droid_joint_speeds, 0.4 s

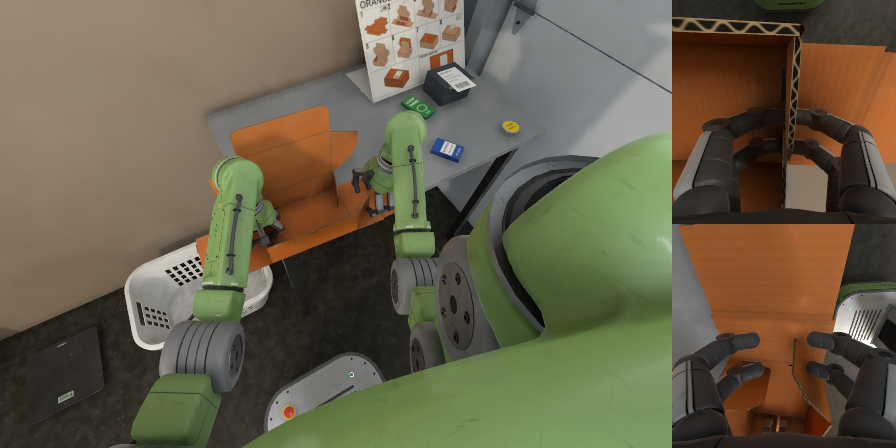R joints 27 -9 50 71 69 -142 -144, 471 -333 832, 12 20 -97, -99 5 -11, 46, tips 19 -31 130, 18 31 130, -18 32 131, -18 -31 130. L joints -29 9 42 53 43 -125 -20, 515 -43 809, 5 -1 -100, 6 100 0, 0, tips 19 9 130, 18 -5 129, -18 -7 129, -18 8 129. Torso joints 685. Base. Camera 90 -33 1516, 45 -24 -86, -47 -88 0

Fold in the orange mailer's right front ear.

[-0.32, -0.05, -0.03, 0.14, -0.16, 0.25, 0.11, 0.63, 0.000, 0.000, 0.000, 0.000, 0.000, 0.000, 0.000, 0.000, 0.000, 0.000, 0.000, 0.000, 0.00, 0.00, 0.00, 0.00, 0.00, 0.00, 0.00, 1.00, 0.000, 0.000, 0.000, 0.000, 0.000, 0.000, 0.000, 0.000, 0.000, 0.000, 0.000, 0.000, 0.000, 0.000, 0.000, 0.000]
